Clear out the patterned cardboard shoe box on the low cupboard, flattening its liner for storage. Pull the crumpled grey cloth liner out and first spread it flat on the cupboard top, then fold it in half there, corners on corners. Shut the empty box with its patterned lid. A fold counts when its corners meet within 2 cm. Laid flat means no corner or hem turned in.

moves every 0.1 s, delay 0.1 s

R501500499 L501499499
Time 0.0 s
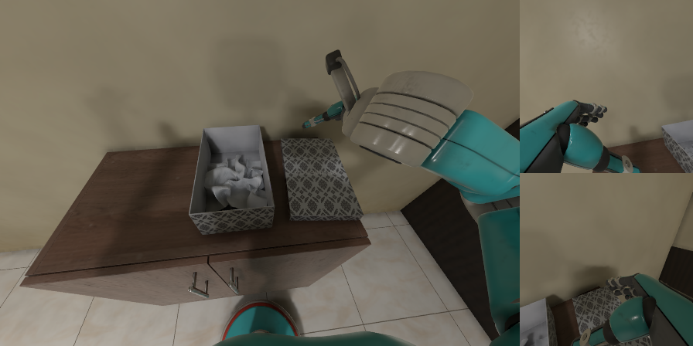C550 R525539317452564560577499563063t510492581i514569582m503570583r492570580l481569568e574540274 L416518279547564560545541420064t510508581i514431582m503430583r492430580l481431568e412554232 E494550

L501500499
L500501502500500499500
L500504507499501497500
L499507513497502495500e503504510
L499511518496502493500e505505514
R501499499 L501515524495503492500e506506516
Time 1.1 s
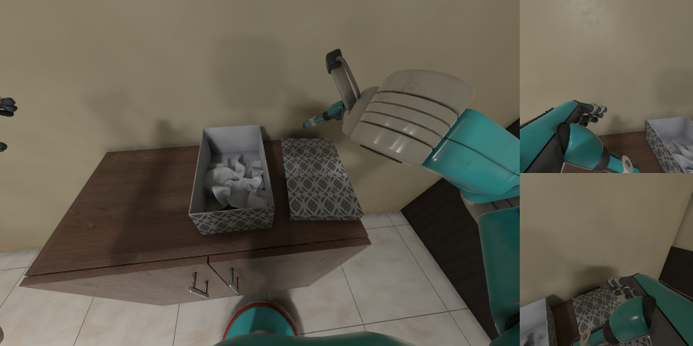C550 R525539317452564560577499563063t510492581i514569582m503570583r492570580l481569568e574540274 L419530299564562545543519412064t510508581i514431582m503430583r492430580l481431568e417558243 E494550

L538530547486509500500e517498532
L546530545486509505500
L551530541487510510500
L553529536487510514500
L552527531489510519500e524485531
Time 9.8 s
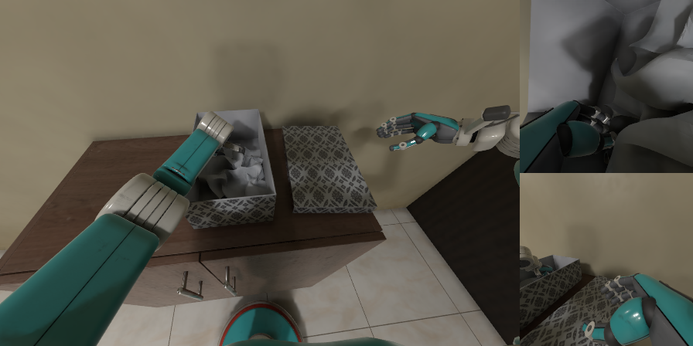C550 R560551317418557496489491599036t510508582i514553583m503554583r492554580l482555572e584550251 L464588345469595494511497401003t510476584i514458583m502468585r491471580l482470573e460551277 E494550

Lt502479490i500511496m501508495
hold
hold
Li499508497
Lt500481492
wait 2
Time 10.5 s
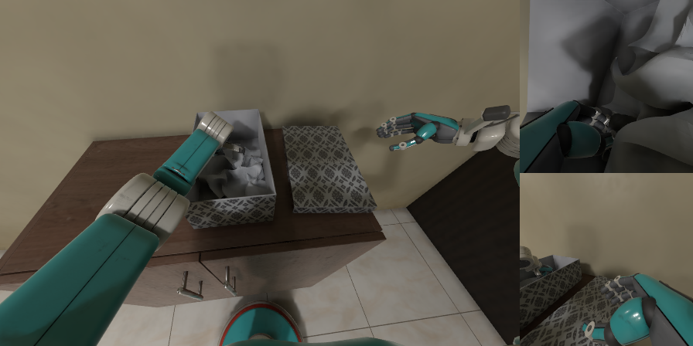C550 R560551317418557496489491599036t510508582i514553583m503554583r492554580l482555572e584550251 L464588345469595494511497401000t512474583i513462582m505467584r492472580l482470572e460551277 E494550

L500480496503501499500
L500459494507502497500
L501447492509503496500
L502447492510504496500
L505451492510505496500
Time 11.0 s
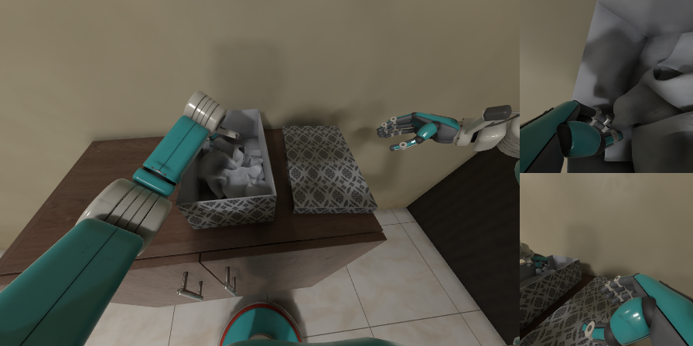C550 R560551317418557496489491599036t510508582i514553583m503554583r492554580l482555572e584550250 L465572343473596504508506400000t512474583i513462582m505467585r492472580l482470572e454552276 E494550

L506455492510506496500
L508458492511508495500
L510461491511510493500
L513465490512511493500e489492500
L514467489512512493500e487491500
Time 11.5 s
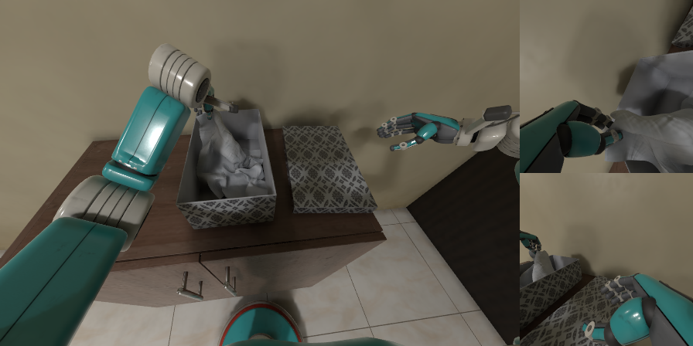C550 R560551317418557496489491599036t510508582i514553583m503554583r492554580l482555572e584550251 L470550340485595526495525403000t512474583i513462582m505467585r492472580l482470572e449550276 E494550

L514468489512512492500
L514469489512512492500
L514469489512512492500m498510495
L514469489512513492500
L516469489513513492500
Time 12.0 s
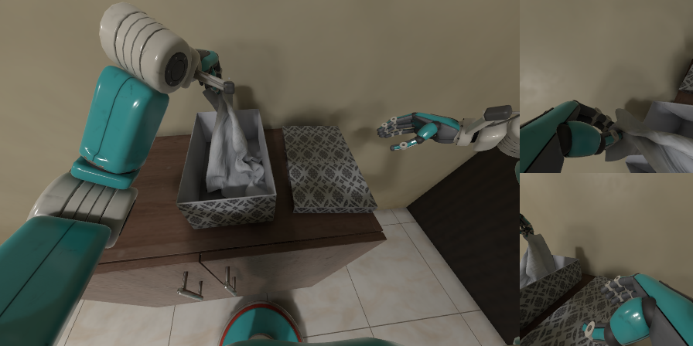C550 R560551317418557496489491599036t510508582i514553583m503554583r492554580l482555572e584550251 L478533335505588547480547414000t512474583i513462582m504467585r492472580l482470572e445547276 E494550

L518470489512513492500
L521472487512513493500
L523475486512513493500e503496502
L528478484511513493500e502495502
L531479483510514493500e503492503
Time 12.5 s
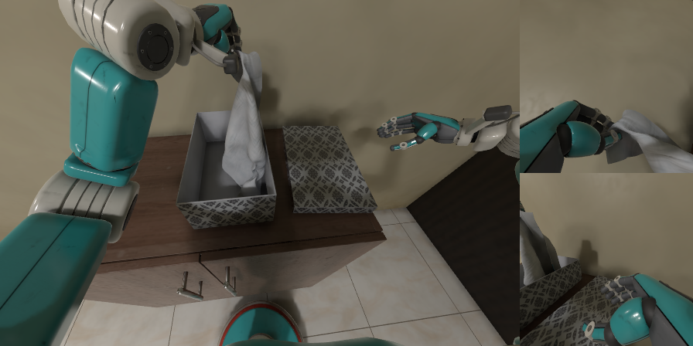C550 R560551317418557496489491599036t510508582i514553583m503554583r492554580l482555572e584550251 L490519330529574561469567433000t511474583i513462582m502467585r492472580l482470572e446546277 E494550

L534480482510515493500e504492503
L535482482510514493500e503491503
L534485482509513493500e503489503
L532486483508513494500e503488503
L530488485507512495500e508488504
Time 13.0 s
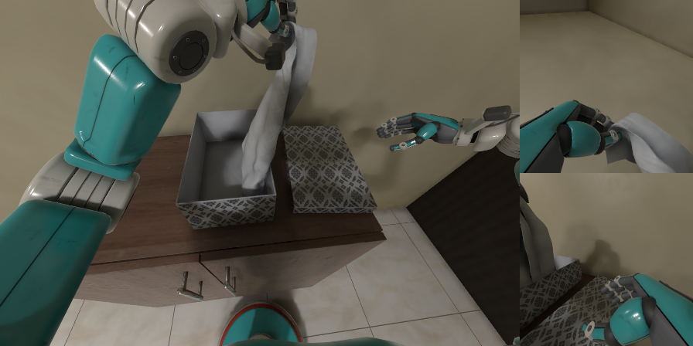C550 R560551317418557496489491599036t510508582i514553583m503554583r492554580l482555572e584550251 L507510322550560563464580452000t511474583i513462582m502467585r492472580l482470572e447541278 E494550

L528491487506510496500e513494504
L526494489504508497500e515498503
L522495491502506498500
L512497494501504499500
L503499496
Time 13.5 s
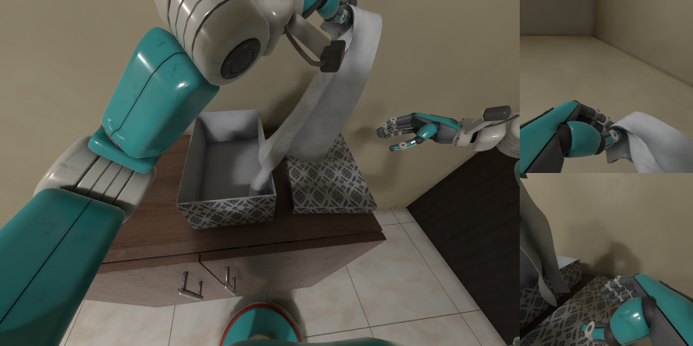C550 R560551317418557496489491599036t510508582i514553583m503554583r492554580l482555572e584550251 L523505316565551557462586466000t511474583i513462582m502467585r492472580l482470572e453538280 E494550

hold
hold
hold
hold
L499499499
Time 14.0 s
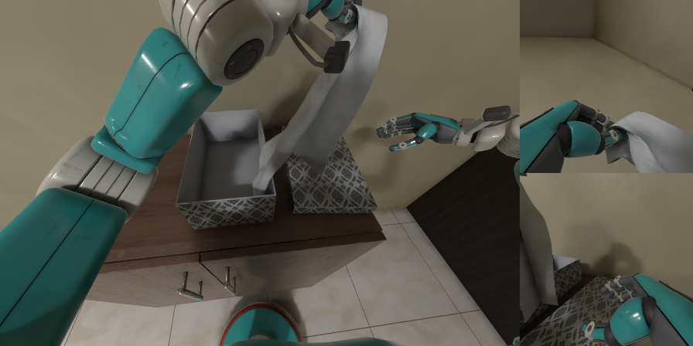C550 R560551317418557496489491599036t510508582i514553583m503554583r492554580l482555572e584550251 L523505316565550557462586467000t511474583i513462582m502467585r492472580l482470572e454538280 E494550

L499499500
hold
hold
hold
hold
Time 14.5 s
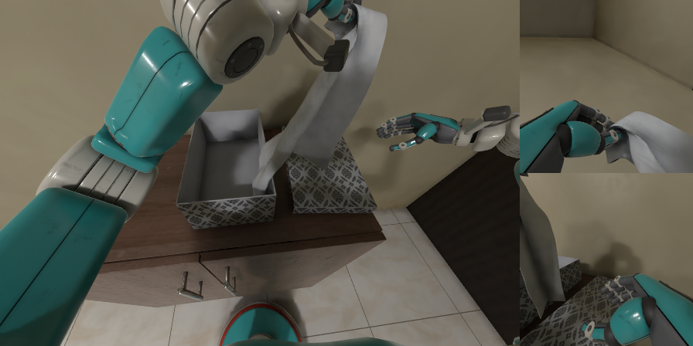C550 R560551317418557496489491599036t510508582i514553583m503554583r492554580l482555572e584550251 L523505316565550557462586467000t511474583i513462582m502467585r492472580l482470572e454538280 E494550

hold
hold
hold
hold
hold
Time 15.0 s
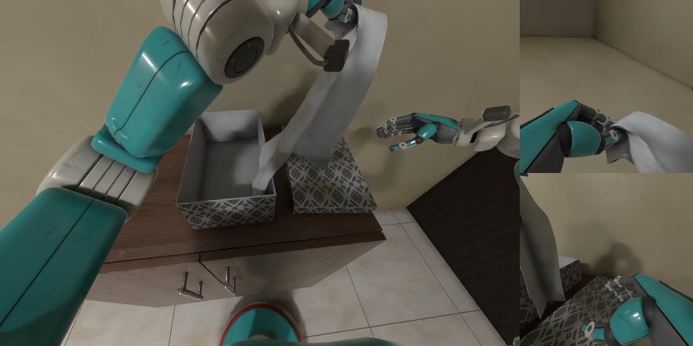C550 R560551317418557496489491599036t510508582i514553583m503554583r492554580l482555572e584550251 L523505316565550557462586467000t511474583i513462582m502467585r492472580l482470572e454538280 E494550

hold
R492505496499500508500t500505500i500497500m500499500r500495500l500495500
R485510494497501515500t502522495i500488498m500494499
R482512493496501518500t500509499i500495499m500498499
R482511493496502519500t502524491i500486496m500491498
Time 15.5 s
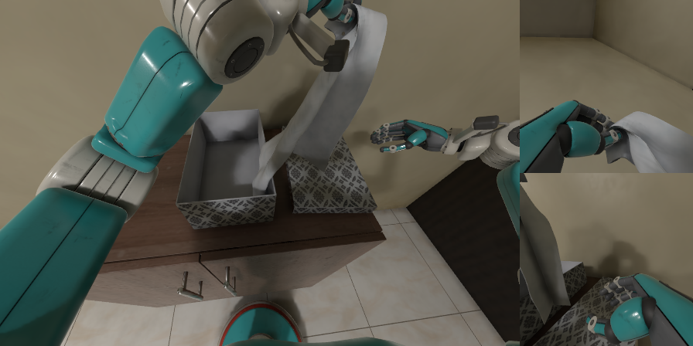C550 R556554316411545495491493599019t511520581i514546582m503550582r492550580l482551572e583554249 L523505316565550557462586467000t511474583i513462582m502467585r492472580l482470572e454538280 E494550

R482511493496502519500t499491502i500503501m500499501
R482512493497502518500
R481512494497501518500i500508502
R481511494497501517500
R480509495497501514500
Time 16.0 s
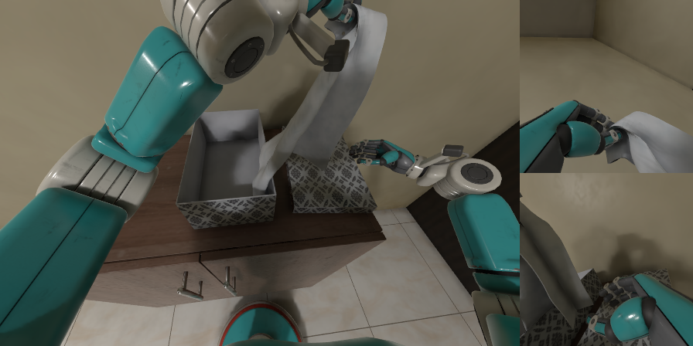C550 R547559313401513496496497600024t510514582i514548583m503549583r492549580l482550572e576566245 L523505316565550557462586467000t511474583i513462582m502467585r492472580l482470572e454538280 E494550

R479506495498501511500
R478504496498501508500
R478502497499500505500
R477500498
R478499498500500501500
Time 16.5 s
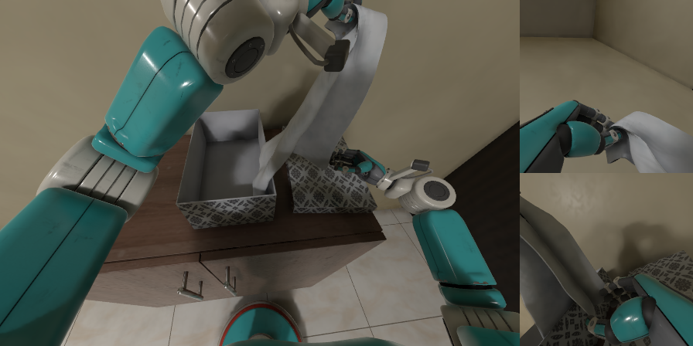C550 R536562312400497497497500600026t510513582i514549583m503549583r492549580l482550572e570573242 L524505316565550557462586467000t511474583i513462582m502467585r492472580l482470572e454538280 E494550

R486499498
hold
R499499498
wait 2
R499499499
Rt500505500i500495500m500495500r500495500l500495500
hold
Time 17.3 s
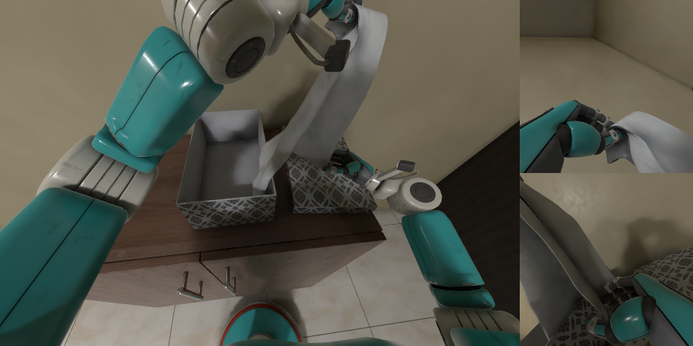C550 R531562312400496497497500600026t510513582i514549583m503549583r492549580l482550572e569574242 L524505316565550557462586467000t511474583i513462582m502467585r492472580l482470572e454538280 E494550

Rt500505500i500494500m500495500r500494500l500495500
Rt500504500i500494500m500495500r500494500l500495500
Rt500504500i500494500m500495500r500494500l500495500
Rt500504500i500494500m500494500r500494500l500495500
Rt500504500i500494500m500494500r500494500l500494500
